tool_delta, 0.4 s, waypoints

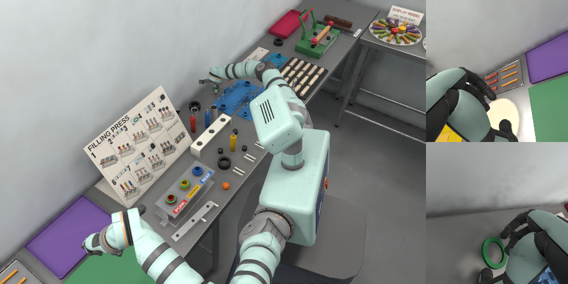R 14 1182 1428, 0 100 1, 10 -1 99, 31, tips 13 9 91, 13 69 91, 5 37 63. L -276 846 377, 0 100 0, 99 0 -10, 21, tips 14 -16 90, 14 -62 92, 5 -37 63. Base. Camera 1181, 0 75 67, 100 0 0

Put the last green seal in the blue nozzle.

R500500501500500500493t501505500i501495501m500500501 L500500500500500500499t500500501m500500500 B500500500
